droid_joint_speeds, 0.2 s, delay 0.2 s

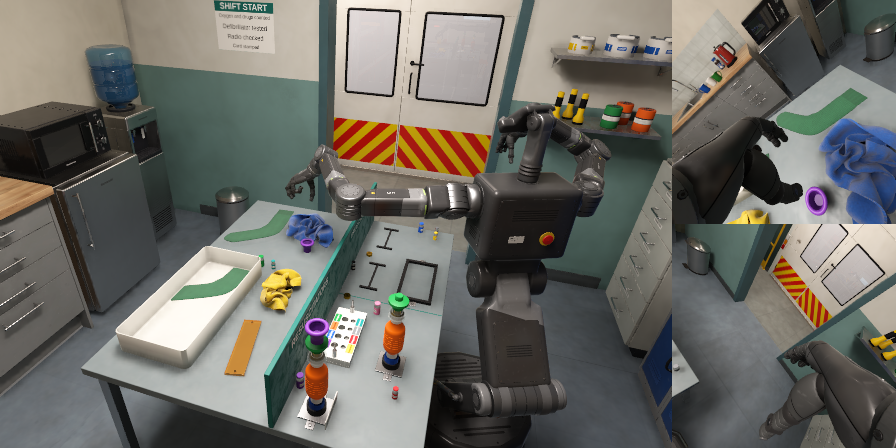R joints 100 38 -59 118 75 -110 71, 417 -130 392, 0 0 -100, 100 0 0, 96, tips 15 -12 123, 21 106 124, 4 106 125, -13 107 122, -28 104 102. L joints 44 87 -33 81 54 -80 61, 400 701 227, 0 0 -100, -38 -93 0, 66, tips 15 -7 124, 24 -87 126, 6 -87 125, -10 -40 66, -21 -39 59. Torso joints 312. Base. Camera -1166 727 1009, 86 -9 -50, -9 -100 3

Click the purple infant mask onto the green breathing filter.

[0.00, 0.00, 0.00, 0.00, 0.00, 0.00, 0.00, 0.00, 0.000, 0.000, 0.000, 0.000, 0.000, 0.000, 0.000, 0.000, 0.000, 0.000, 0.000, 0.000, 0.000, 0.000, 0.000, -0.36, 0.14, -0.44, 0.25, -0.08, 0.30, 0.95, 0.32, 0.000, 0.000, 0.000, 0.000, 0.000, 0.000, 0.000, 0.000, 0.000, 0.000, 0.000, 0.000, 0.000, 0.000, 0.000, 0.000, 0.000, 0.000, 0.00]
